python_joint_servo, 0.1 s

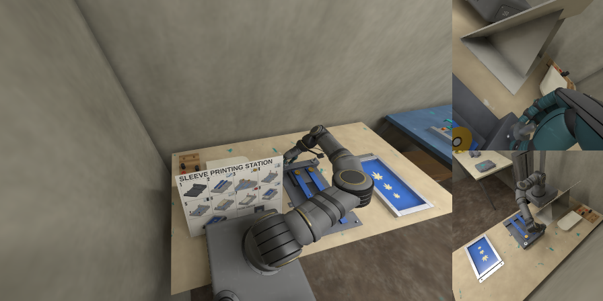R joints 82 77 67 69 -33 88 -114, 390 -270 77, 0 0 -100, 2 100 0, 22, tips 12 20 104, 18 55 106, 4 54 105. Torso joints 589. Base. Camera 14 140 737, 62 -14 -77, -22 -98 0
arm.servo_j([1.438, 1.339, 1.170, 1.211, -0.585, 1.529, -1.981])
arm.gripper.move(0.022)
arm.move_thumb(0.012, 0.020, 0.104)
arm.move_index(0.018, 0.055, 0.106)
arm.move_middle(0.004, 0.054, 0.105)
torso.move(0.589)
base.move(0.000, 0.000, 0.000)

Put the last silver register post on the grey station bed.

arm.servo_j([1.442, 1.342, 1.167, 1.217, -0.587, 1.524, -1.984])
arm.gripper.move(0.006)
arm.move_thumb(0.012, 0.029, 0.102)
arm.move_index(0.018, 0.048, 0.104)
arm.move_middle(0.004, 0.052, 0.104)
